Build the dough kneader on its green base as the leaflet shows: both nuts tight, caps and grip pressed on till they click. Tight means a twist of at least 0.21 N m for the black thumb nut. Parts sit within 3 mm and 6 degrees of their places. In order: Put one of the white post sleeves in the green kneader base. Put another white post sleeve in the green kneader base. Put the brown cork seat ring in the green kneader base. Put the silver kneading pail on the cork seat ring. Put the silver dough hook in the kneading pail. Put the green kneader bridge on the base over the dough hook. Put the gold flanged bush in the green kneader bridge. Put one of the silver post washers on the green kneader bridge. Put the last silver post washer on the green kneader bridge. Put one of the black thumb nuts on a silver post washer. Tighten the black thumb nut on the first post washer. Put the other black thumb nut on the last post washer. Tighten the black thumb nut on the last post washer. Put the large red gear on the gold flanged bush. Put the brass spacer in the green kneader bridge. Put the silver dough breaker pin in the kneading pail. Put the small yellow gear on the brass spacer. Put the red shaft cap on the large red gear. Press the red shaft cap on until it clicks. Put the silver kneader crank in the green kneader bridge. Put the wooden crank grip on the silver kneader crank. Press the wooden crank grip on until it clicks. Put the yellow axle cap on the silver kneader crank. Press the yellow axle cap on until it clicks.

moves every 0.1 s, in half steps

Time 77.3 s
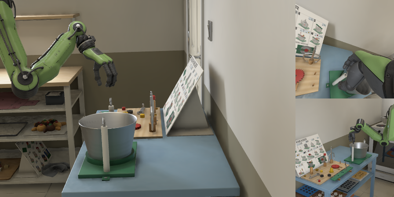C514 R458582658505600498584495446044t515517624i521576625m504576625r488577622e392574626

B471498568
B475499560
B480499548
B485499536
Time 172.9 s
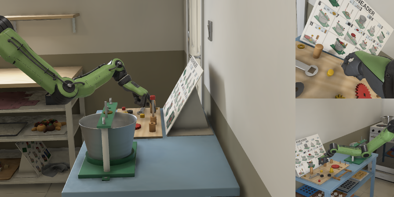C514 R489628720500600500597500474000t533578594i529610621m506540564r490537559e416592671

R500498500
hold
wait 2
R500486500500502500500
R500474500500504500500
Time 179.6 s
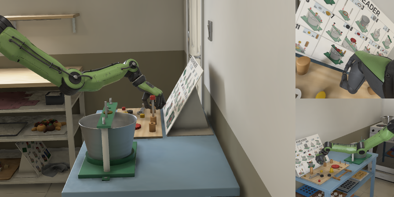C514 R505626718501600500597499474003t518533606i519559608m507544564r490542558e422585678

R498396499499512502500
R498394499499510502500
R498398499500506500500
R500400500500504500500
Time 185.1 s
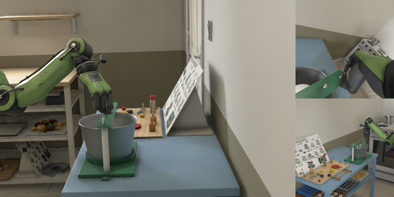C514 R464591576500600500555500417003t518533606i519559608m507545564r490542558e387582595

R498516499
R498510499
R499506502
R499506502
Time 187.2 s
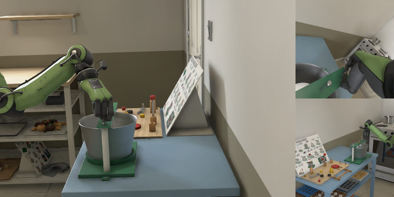C514 R464597576500600500556500417003t517534606i519558608m507545564r490542558e385584596

R499514502
R500512500
R500508500
hold
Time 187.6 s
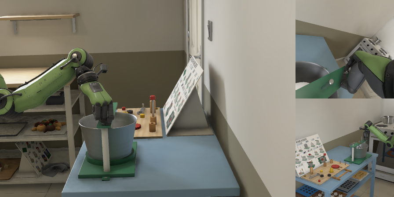C514 R464599576500600500556500417003t518534607i518558608m507545564r490542557e384585596

hold
hold
Rt501503498
Rt500501499i500499499
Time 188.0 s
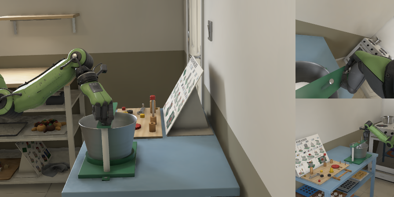C514 R464599576500600500556500417003t518534607i518558608m507545564r490542557e384585596

Rt500499500i500501500
Rt500498500i500502500
Rt500496501i500504500
Rt500495500i499505500
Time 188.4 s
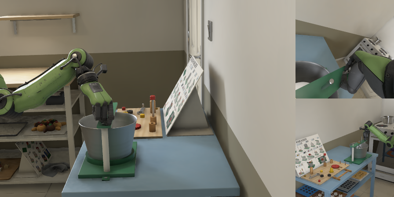C514 R464600576500600500556500417005t518532607i518560608m507545564r490542557e384585596

Ri499506500m500499504r500499503
Rt499498500m500500506r500499505
Ri500502500m500500506r500499505
Rt499500500i500501500m500500506r500499506
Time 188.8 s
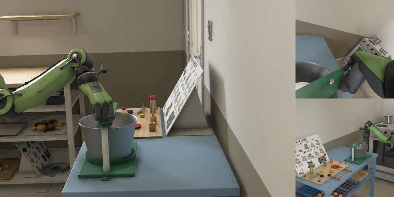C514 R464600576500600500556500417012t518528607i517566608m507544569r490541561e384585596

hold
R500484500m500500503
R500464500
R500440500r500500501
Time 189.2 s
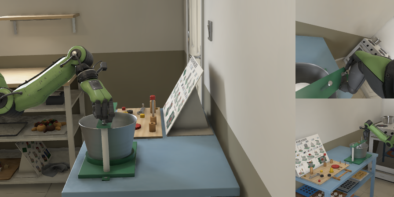C514 R464596576500600500556500417012t517528607i517566608m507544574r490540565e385584596

R499426502
R499418502500498500500
R499420502500496500500
R500434500500496500500
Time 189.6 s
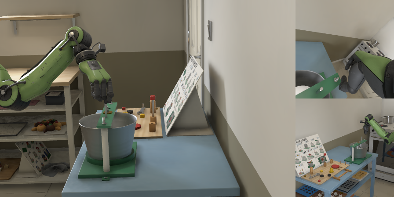C514 R464580577501600500557499418012t517528606i517566608m507544574r490540566e391577595

R500450500500496500500
R500472500
hold
hold
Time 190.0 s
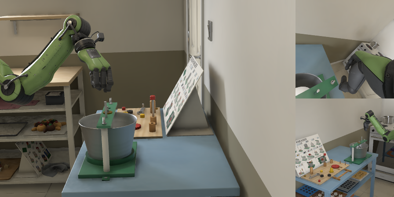C514 R464573576501600500558499419012t517528606i517566608m507544574r490540566e393573595

R500500500
hold
B500500507
B500500522
R501500503 B500500541
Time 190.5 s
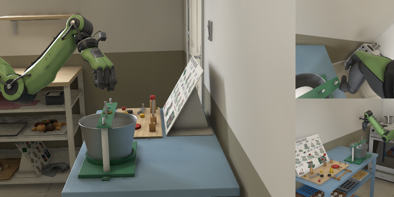C514 R468573582501600500561499421012t517528606i517566608m507544574r490540566e395573597

B500500556
R501500506 B500500565
B500500567
R499500502500498500500 B500500562
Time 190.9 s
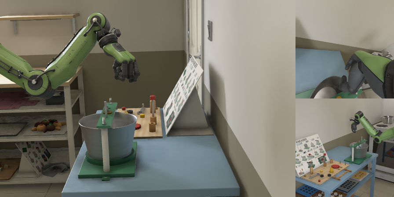C514 R483573613501600500575500434012t517528606i517566608m507544574r490540566e408573613

B500500550
R500500500500500500500 B500500534
R499498497 B500500516
R499498494
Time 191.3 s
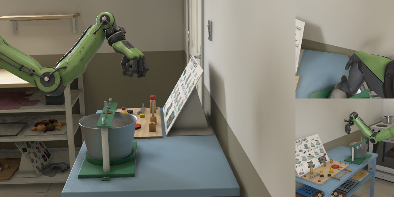C514 R488573629500600500581499441012t517528606i517566608m507544574r490540566e415573624

hold
hold
hold
hold
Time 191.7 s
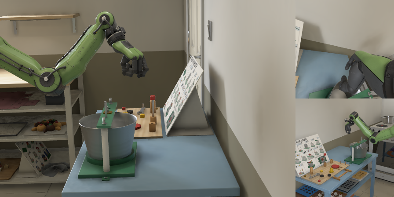C514 R488573628500600500580499440012t517528606i517566608m507544574r490540566e414573624

Rt500500501i500501502m500500501
Rt501494508i499508510m499500510
Rt501481516i501522516m498510531
Rt501468516i505533514m499538547
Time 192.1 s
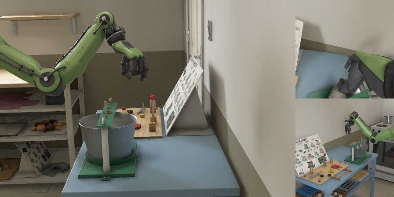C514 R488573628501600500580499440033t518517619i517582622m505547595r490540566e414573624

Rt498467508i504527506m500553540
Ri505514501m502546521
Rt497489499i503506499m502529503
Ri503504499m501515499
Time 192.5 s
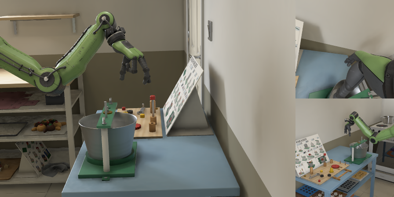C514 R488573628501600500580499440096t516488623i523605625m506601626r490540566e414573624

Rm500508499
R502502511500496500500t500512502i500491501m500491500
R510504533500486500500i500488501
R516508557500474500500t500515501i500489500m500489500
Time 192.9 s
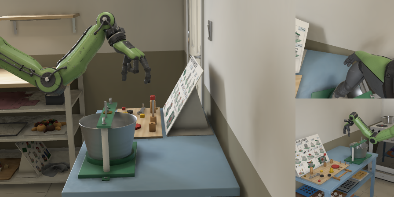C514 R489574632501600500584499446082t515498625i523594626m506595626r490540566e415573626

R520510577500466500500t500511500i500491500m500489500
R521512589500464500500t500509500i500490500m500488500
R518512595500462500500t500512500i500489500m500488500
R515514600500462500500t500511500i500490500m500488500
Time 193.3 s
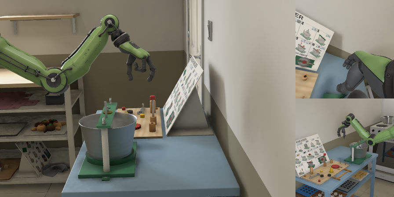C514 R493576650500600499595500470055t515512625i524582626m506582626r490540566e416575637

R513514603500462500500t500509500i500495500m500495500
R510512606500462500500t500502500i500495500m500495500
R507514609500464500500t500502500
R501514610501464498500t500502499i500497499m500496499r500500499
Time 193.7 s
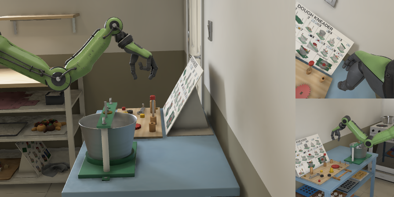C514 R494580672500600499600500497044t515517625i524576626m506576626r490540566e416576650

R497514612501464498500t500502500i500499500m500499500r499500500
R493514612500464500500r500500501
R488514611500466500500m500501500r500500501
R485514609500466500500
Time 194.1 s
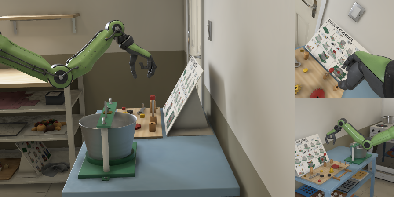C514 R493583695500600499597500523042t515519625i524576626m506575625r490540567e414576664

R480512609500468500500
R476512608500468500500
R473514609500468500500
R470514607500470500500
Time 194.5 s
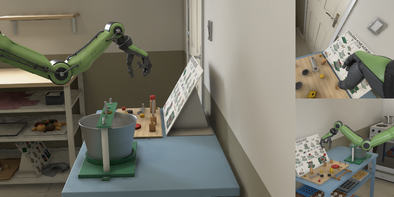C514 R488585717500600499589500545042t515519625i524576626m506575625r490540567e411574676

R464516605500470500500
R460524600501470498500
R460536596501472498500
R463554583500476500500
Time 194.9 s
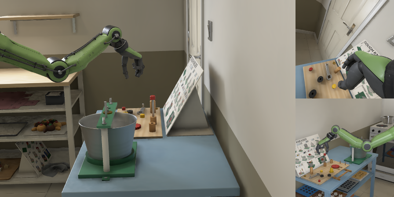C514 R480591737501600499578500562042t515519625i524576626m506575625r490540567e406573686

R469576568500482500500
R477594547500488500500
R487602527500494500500
R494600513
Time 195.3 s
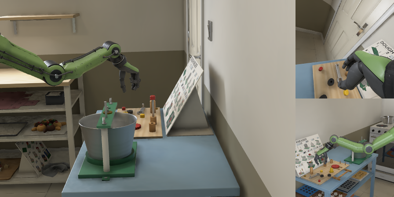C514 R476611746500600499573500569042t515519625i524576626m506575625r490540567e401577690

R497596505
R499580502
R499558497500502500500
R501532498
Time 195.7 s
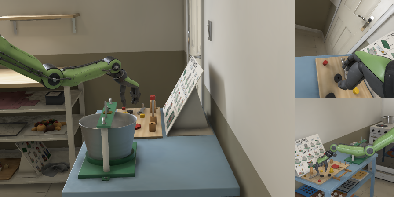C514 R476626746500600499573500568042t515519625i524576626m506575625r490540567e399580688

R501514498
hold
R500500500
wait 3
R499516502
